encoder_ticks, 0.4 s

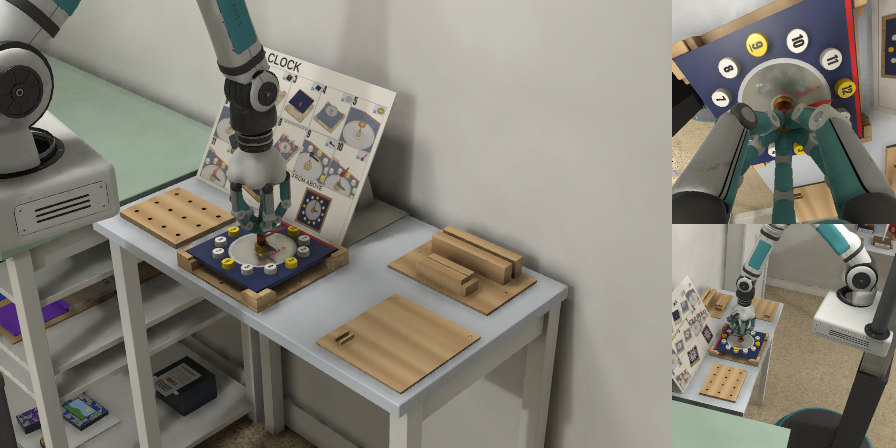R joints -11 42 120 0 18 75, 484 79 84, 0 0 -100, 43 -90 0, 8, tips 0 -12 145, 11 -4 145, 7 10 145, -8 10 145, -12 -4 145. Torso joints 787. Base. Camera -260 -1207 923, 50 71 -49, 81 -58 -1
1928,2529,3409,2045,2252,2902,8,0,-12,145,11,-4,145,7,10,145,-8,10,145,-12,-4,145,787,0,0,2048

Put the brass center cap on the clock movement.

1929,2534,3408,2045,2248,2902,0,0,0,138,-4,2,135,-3,-3,135,3,-5,134,5,2,134,787,0,0,2048
